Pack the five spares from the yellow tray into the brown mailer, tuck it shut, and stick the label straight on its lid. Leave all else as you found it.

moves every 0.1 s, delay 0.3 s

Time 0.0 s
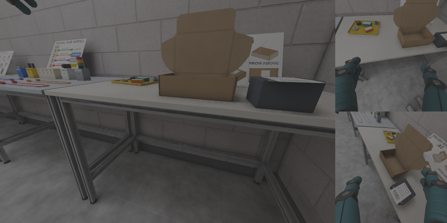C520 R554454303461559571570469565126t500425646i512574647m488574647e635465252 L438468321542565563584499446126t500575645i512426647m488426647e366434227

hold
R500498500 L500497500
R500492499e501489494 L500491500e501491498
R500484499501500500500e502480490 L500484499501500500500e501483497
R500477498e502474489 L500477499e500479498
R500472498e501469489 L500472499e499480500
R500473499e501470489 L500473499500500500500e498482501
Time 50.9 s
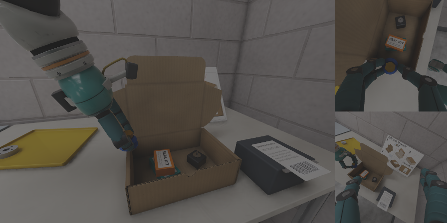C520 R554459298461558571570468564126t500425646i512574647m488574647e636452219 L481535305529592527546512412025t500521645i512479646m488480646e396456271

L536524516495511499500
L525535511497508500500
L512535506
L504527502
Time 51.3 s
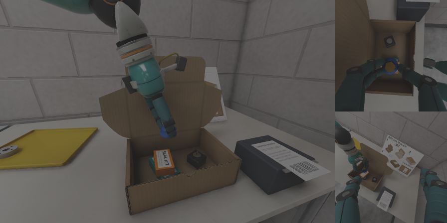C520 R554459298461558572570468564126t500425646i512574647m488574647e636452219 L502533313533594511526502403025t500521645i512479646m488480646e415460281

L500515500501500499500
L500505500
hold
hold
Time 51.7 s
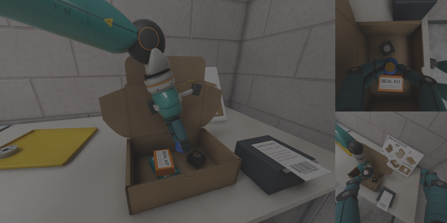C520 R554458298461558571570468564126t500425646i512574647m488574647e636452219 L509547316533594506519499402025t500521645i512479646m488480646e424470284

L500507500
L500514500
L500517500
L500516500
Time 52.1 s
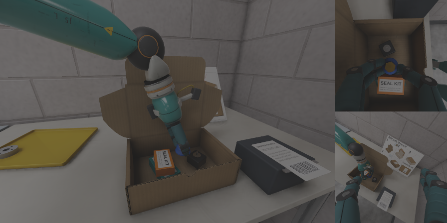C520 R554459298461558571570468564126t500425646i512574647m488574647e636453219 L509548316534594506519500402025t500521645i512479646m488480646e424471284

L500517499
L500517499
L500515500e505505500
L500513500e505504500
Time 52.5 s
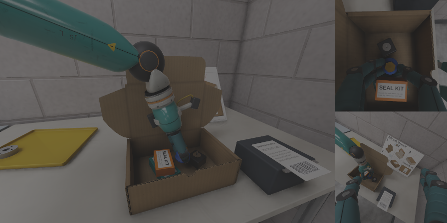C520 R554459298461558571570468564126t500425646i512574647m488574647e636453219 L509555316534594506519500402025t500521645i512479646m488480646e425475284

L500507500e503503500
Le501503500
hold
hold
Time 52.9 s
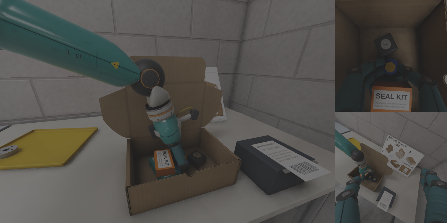C520 R554459298461558572570468564126t500425646i512574647m488574647e636452219 L509561316534594506519500402025t500521645i512479646m488480646e426478284

Lt500485495i500513496m500512496
Lt500495499i500504499m500504499
Lt500501500i500499500m500499500
Lt500502500i500498500m500498500
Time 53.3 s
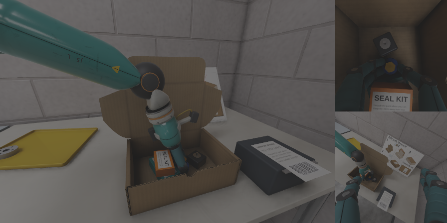C520 R554459298461558571570468564126t500425646i512574647m488574647e636453219 L509562316534594506519500402025t500521645i512479646m488480646e426479284

Lt500503499i500497500m500496500
Lt500504500i500496500m500496500
Lt500505500i500494500m500493500
Li500496500m500495500
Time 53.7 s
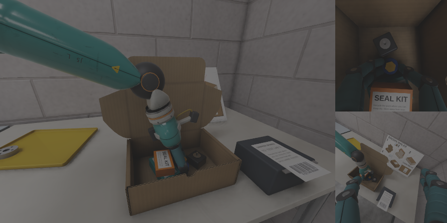C520 R554459298461558571570468564126t500425646i512574647m488574647e636453219 L509562316534594506519500402029t500524645i512477646m488478647e426479284

Lm500497500
hold
L500498500
L500489500
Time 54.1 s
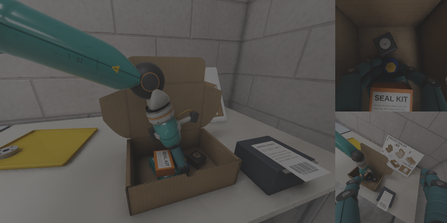C520 R554459298461558571570468564126t500425646i512574647m488574647e636453219 L509562316534594506519500402040t500529645i512472646m488472647e426479284

L499477500
L497465498501500501500
L492458496501499501500
L484455492502498501500
L475459487503497502500
